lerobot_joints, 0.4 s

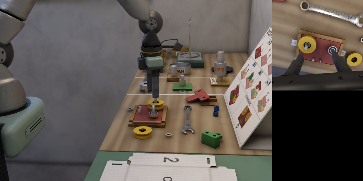R joints 46 32 -22 113 19 38 -8, 248 -424 96, 0 0 -100, -95 -31 0, 70. Torso joints 525. Camera -811 -531 459, 94 14 -32, 14 -99 -4
{"j1.pos": 46.0, "j2.pos": 32.1, "j3.pos": -22.1, "j4.pos": 112.8, "j5.pos": 19.0, "j6.pos": 38.3, "j7.pos": -8.2, "grip.pos": 64, "t1.pos": 524.5}

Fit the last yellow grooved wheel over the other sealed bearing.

{"j1.pos": 56.1, "j2.pos": 27.9, "j3.pos": -21.0, "j4.pos": 121.1, "j5.pos": 16.8, "j6.pos": 33.7, "j7.pos": -24.6, "grip.pos": 64, "t1.pos": 524.5}
